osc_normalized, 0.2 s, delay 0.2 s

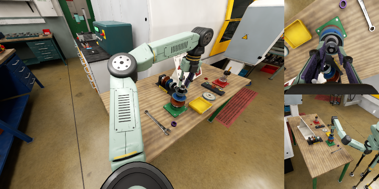R 676 -313 228, 0 0 -100, 6 100 0, 29. Base. Head -7 41. Camera 239 -10 555, 75 -9 -66, -12 -99 0

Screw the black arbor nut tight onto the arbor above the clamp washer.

[0.002, -0.001, 0.003, 0.001, 0.000, 0.018, 0.79, 0.000, 0.000, 0.000, 0.000, 0.000]
